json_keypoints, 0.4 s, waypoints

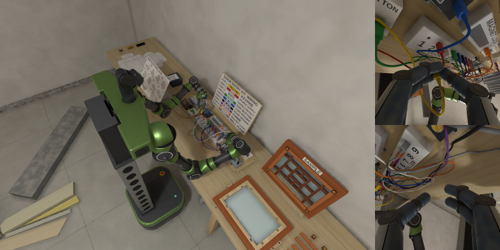R 505 -201 163, -26 57 -78, -62 -72 -32, 23, tips 0 -20 146, 12 19 147, -12 19 146. L 596 138 124, -36 -61 -71, 67 -70 26, 0, tips 0 10 146, 12 0 143, -12 -12 146. Base. Camera -105 -755 1360, 33 52 -79, 85 -53 0
{"right": {"points": [536.4, -269.4, 256.2, 518.6, -185.5, 169.7, 492.1, -216.0, 156.1], "thumb": [0.0, -20.3, 145.6], "index": [11.5, 19.4, 147.0], "middle": [-11.5, 19.3, 146.3]}, "left": {"points": [638.5, 211.1, 209.7, 602.3, 131.4, 127.0, 588.9, 145.3, 121.9], "thumb": [0.0, 10.1, 145.6], "index": [11.5, 0.4, 142.7], "middle": [-11.5, -11.8, 146.3]}, "base": [0.0, 0.0, 0.000]}

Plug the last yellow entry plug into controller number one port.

{"right": {"points": [536.4, -269.3, 256.3, 518.6, -185.3, 169.7, 491.9, -216.0, 156.0], "thumb": [0.0, -20.6, 145.7], "index": [11.5, 19.3, 147.1], "middle": [-11.5, 19.4, 146.1]}, "left": {"points": [629.5, 214.8, 175.9, 599.9, 132.7, 93.0, 586.9, 146.4, 86.4], "thumb": [0.0, 1.7, 142.2], "middle": [-11.5, 3.9, 139.5]}, "base": [0.1, 0.0, 0.000]}
